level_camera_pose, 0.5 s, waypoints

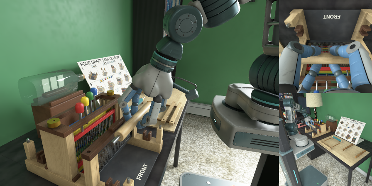R -1 214 405, -34 93 15, -88 -26 -39, 34, tips 0 -26 156, 26 0 156, 0 26 156, -26 0 156. Base. Camera 388, 1 33 94, 100 -2 0
R500554351466593515412474461034t500500500i500500500m500500500r500500500 B500500500

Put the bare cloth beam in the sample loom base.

R499563345466593514412474461019t500530483i453499463m500453462r547499463
